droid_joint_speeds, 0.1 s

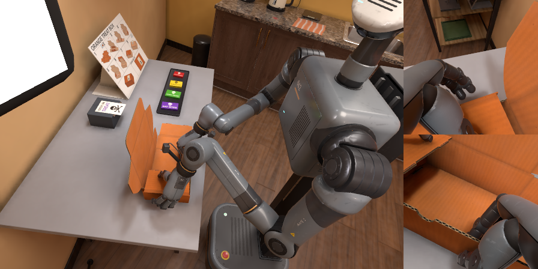R joints 0 33 -43 123 14 -68 56, 422 -57 23, -19 31 -93, 98 9 -17, 0, tips 17 27 122, 23 40 121, 6 41 120, -12 45 119. L joints 5 12 -37 114 -17 -102 142, 507 127 84, 53 -33 -79, 3 -92 40, 67, tips 17 -3 123, 27 -86 125, 6 -87 124, -16 -88 121. Torso joints 713. Base. Camera 417 525 804, -4 -69 -73, -99 -7 12

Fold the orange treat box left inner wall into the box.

[0.00, 0.00, 0.00, 0.01, 0.00, 0.00, 0.00, 1.00, 0.000, 0.000, 0.000, 0.000, 0.000, 0.000, 0.000, 0.000, 0.000, 0.000, 0.000, 0.000, 0.02, -0.04, -0.20, -0.12, -0.24, -0.02, 0.19, 0.28, 0.000, 0.000, 0.000, 0.000, 0.000, 0.000, 0.000, 0.000, 0.000, 0.000, 0.000, 0.000, -0.002, 0.000, 0.000, 0.00]
